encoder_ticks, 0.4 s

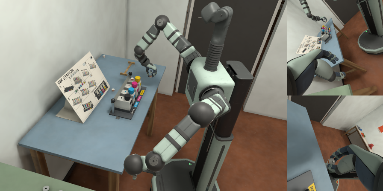R joints 138 33 -8 109 54 -44 117, 282 -450 938, 1 0 -100, -99 -12 -1, 14, tips 13 26 104, 20 52 105, 5 52 105, -8 35 47. L joints 137 44 -15 72 -35 -73 -98, 453 428 1012, 0 0 -100, 0 100 0, 39, tips 13 -14 105, 20 -65 105, 5 -65 105, -8 -34 56. Torso joints 760. Base. Camera 523 1042 1864, -11 -80 -59, -99 8 7
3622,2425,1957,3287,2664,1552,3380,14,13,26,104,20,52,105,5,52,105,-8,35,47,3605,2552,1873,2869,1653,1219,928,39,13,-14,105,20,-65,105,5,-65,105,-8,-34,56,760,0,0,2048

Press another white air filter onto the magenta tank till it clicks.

3656,2209,2033,3268,2686,1484,3196,0,14,42,98,19,44,102,4,44,102,-8,36,46,3606,2552,1872,2871,1653,1219,928,38,13,-14,105,20,-65,105,5,-65,105,-8,-34,56,759,0,0,2048
